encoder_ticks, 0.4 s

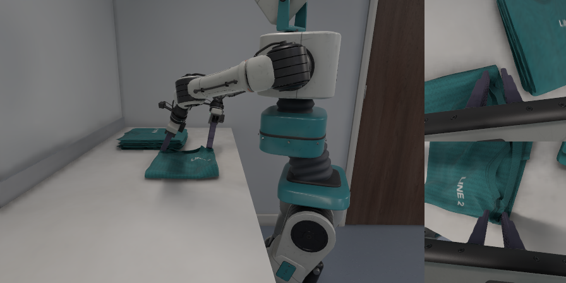R joints 75 66 -94 105 -78 59 6, 426 -233 51, 2 44 -90, 42 -82 -39, 28. L joints 77 -13 -99 48 57 -53 -88, 620 -157 49, 52 -21 -83, 19 -92 35, 28. Torso joints 379. Base. Camera -18 905 399, 34 -90 -26, -94 -35 1
2901,2804,984,3241,1158,2714,2122,28,2924,1895,917,2599,2697,1442,1050,28,379,0,0,2048

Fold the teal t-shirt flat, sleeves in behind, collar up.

2936,2803,990,3265,1129,2757,2177,39,2943,1896,939,2604,2719,1419,1035,39,379,0,0,2048
